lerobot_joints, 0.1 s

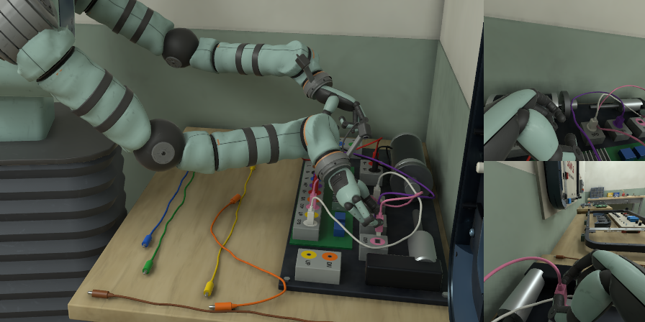R joints 43 1 1 55 -24 -98 172, 625 -311 919, 69 -29 -66, -38 -92 2, 6, tips 14 24 92, 16 47 94, 5 38 52. L joints 55 13 -31 56 78 -50 47, 621 -42 981, -13 -76 -64, -99 11 7, 12, tips 14 -23 91, 14 -57 92, 5 -36 62. Torso joints 332. Base. Camera 282 -1313 1484, 9 91 -40, 100 -10 1
{"right_j1.pos": 43.2, "right_j2.pos": 1.1, "right_j3.pos": 1.4, "right_j4.pos": 55.0, "right_j5.pos": -23.8, "right_j6.pos": -98.3, "right_j7.pos": 172.1, "right_grip.pos": 7, "right_thumb_x.pos": 13.6, "right_thumb_y.pos": 24.2, "right_thumb_z.pos": 91.8, "right_index_x.pos": 15.7, "right_index_y.pos": 47.3, "right_index_z.pos": 94.3, "right_middle_x.pos": 5.2, "right_middle_y.pos": 38.3, "right_middle_z.pos": 52.2, "left_j1.pos": 54.9, "left_j2.pos": 13.1, "left_j3.pos": -31.3, "left_j4.pos": 55.7, "left_j5.pos": 77.9, "left_j6.pos": -50.3, "left_j7.pos": 47.2, "left_grip.pos": 14, "left_thumb_x.pos": 14.3, "left_thumb_y.pos": -22.5, "left_thumb_z.pos": 90.9, "left_index_x.pos": 14.1, "left_index_y.pos": -57.0, "left_index_z.pos": 92.1, "left_middle_x.pos": 4.9, "left_middle_y.pos": -36.4, "left_middle_z.pos": 62.3, "t1.pos": 331.8, "forward.pos": 0.0, "left.pos": 0.0, "turn_left.pos": 0.0}

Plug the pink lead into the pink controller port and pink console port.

{"right_j1.pos": 43.8, "right_j2.pos": 0.3, "right_j3.pos": 2.9, "right_j4.pos": 54.2, "right_j5.pos": -25.3, "right_j6.pos": -98.2, "right_j7.pos": 172.0, "right_grip.pos": 0, "right_thumb_x.pos": 15.2, "right_thumb_y.pos": 35.2, "right_thumb_z.pos": 85.8, "right_index_x.pos": 18.1, "right_index_y.pos": 32.4, "right_index_z.pos": 84.4, "right_middle_x.pos": 5.2, "right_middle_y.pos": 38.4, "right_middle_z.pos": 52.1, "left_j1.pos": 54.9, "left_j2.pos": 13.1, "left_j3.pos": -31.4, "left_j4.pos": 55.8, "left_j5.pos": 77.8, "left_j6.pos": -50.4, "left_j7.pos": 47.4, "left_grip.pos": 14, "left_thumb_x.pos": 14.5, "left_thumb_y.pos": -21.8, "left_thumb_z.pos": 90.8, "left_index_x.pos": 13.6, "left_index_y.pos": -57.1, "left_index_z.pos": 91.9, "left_middle_x.pos": 4.9, "left_middle_y.pos": -36.5, "left_middle_z.pos": 62.6, "t1.pos": 331.3, "forward.pos": 0.0, "left.pos": 0.1, "turn_left.pos": 0.0}
